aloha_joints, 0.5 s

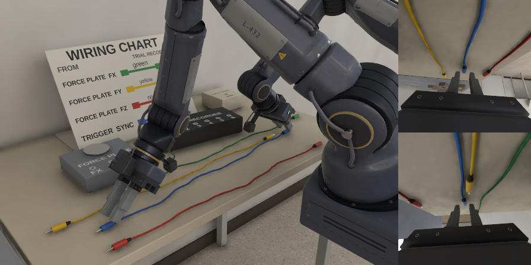R joints -11 69 20 93 -75 88 -16, 453 -134 31, 5 -71 -70, 100 8 0, 22. L joints 13 45 -12 110 -91 52 -27, 394 481 31, -6 70 -71, -100 -8 0, 22. Torso joints 505. Base. Camera -212 768 488, 70 -59 -40, -65 -76 -1
[0.231, 0.783, -0.210, 1.916, -1.592, 0.905, -0.463, 0.20, -0.193, 1.205, 0.345, 1.619, -1.307, 1.534, -0.275, 0.20, 0.505, 0.000, 0.000, 0.000]

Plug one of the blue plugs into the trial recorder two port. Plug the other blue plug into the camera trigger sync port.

[0.248, 0.838, -0.222, 1.885, -1.618, 0.892, -0.423, 0.20, -0.181, 1.233, 0.321, 1.624, -1.339, 1.499, -0.263, 0.20, 0.505, 0.000, 0.000, 0.000]
